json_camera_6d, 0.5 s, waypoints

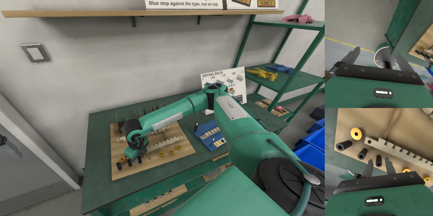R -113 249 617, 0 78 62, 54 -52 66, 36. L -508 167 368, 0 78 62, 85 -33 41, 110. Base. Head -32 38. Camera 624, 0 -78 -62
{"right": {"position": [-0.113, 0.249, 0.617], "rotation": [-0.840, -0.341, 0.422, 0.542, -0.521, 0.659], "gripper": 0.036}, "left": {"position": [-0.508, 0.167, 0.368], "rotation": [-0.527, -0.527, 0.667, 0.850, -0.327, 0.414], "gripper": 0.110}, "base": [0.000, 0.000, 0.000], "head": [-0.555, 0.667]}

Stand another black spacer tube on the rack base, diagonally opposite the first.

{"right": {"position": [-0.113, 0.249, 0.617], "rotation": [-0.840, -0.341, 0.422, 0.543, -0.521, 0.659], "gripper": 0.008}, "left": {"position": [-0.508, 0.167, 0.368], "rotation": [-0.527, -0.528, 0.666, 0.850, -0.326, 0.414], "gripper": 0.110}, "base": [0.000, 0.000, 0.000], "head": [-0.554, 0.667]}
